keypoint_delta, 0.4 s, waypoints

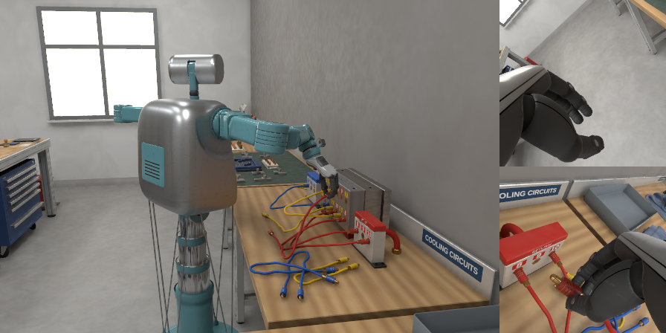R 274 402 1300, 12 98 15, 49 7 -87, 10, tips 14 34 124, 21 60 125, 5 59 125. L -377 385 2096, 0 100 0, 36 0 -93, 28, tips 15 -25 124, 21 -68 125, 4 -69 125. Base. Camera 622, 0 23 97, 100 1 0

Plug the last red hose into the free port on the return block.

R513553466504504475486502488t506539479i499474487m500487493 L500500500t500501500i500500500m500499500 B500500500
